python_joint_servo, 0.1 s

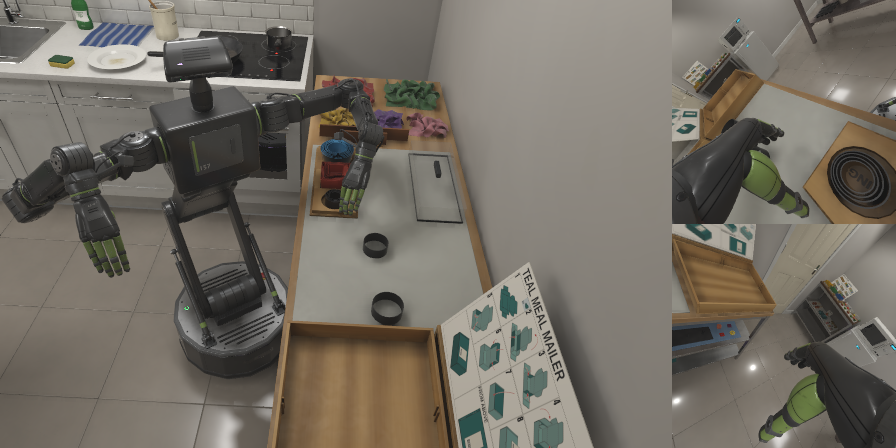R joints 92 72 -48 106 -98 101 -150, 434 -372 308, 0 0 -100, 100 0 0, 96, tips 15 -12 123, 21 106 124, 4 106 125, -13 107 122, -28 104 102. L joints 109 97 -106 121 110 -62 -36, 347 338 101, 1 0 -100, -56 83 0, 96, tips 15 12 123, 21 -104 125, 4 -106 125, -13 -106 122, -28 -103 103. Torso joints 410. Base. Camera 1324 -383 1140, -60 41 -69, 53 85 5
right.servo_j([1.610, 1.250, -0.842, 1.859, -1.705, 1.761, -2.613])
right.gripper.move(0.096)
right.move_thumb(0.015, -0.012, 0.123)
right.move_index(0.021, 0.106, 0.124)
right.move_middle(0.004, 0.106, 0.125)
right.move_ring(-0.013, 0.107, 0.122)
right.move_little(-0.028, 0.104, 0.102)
left.servo_j([1.911, 1.691, -1.855, 2.116, 1.919, -1.084, -0.630])
left.gripper.move(0.096)
left.move_thumb(0.015, 0.012, 0.123)
left.move_index(0.021, -0.104, 0.125)
left.move_middle(0.004, -0.106, 0.125)
left.move_ring(-0.013, -0.106, 0.122)
left.move_little(-0.028, -0.103, 0.103)
torso.move(0.410)
base.move(0.000, 0.000, 0.000)

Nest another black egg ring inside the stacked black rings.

left.servo_j([1.866, 1.517, -1.865, 1.942, 1.959, -1.019, -0.669])
left.move_index(0.021, -0.106, 0.125)
left.move_middle(0.004, -0.106, 0.126)
left.move_little(-0.028, -0.104, 0.102)
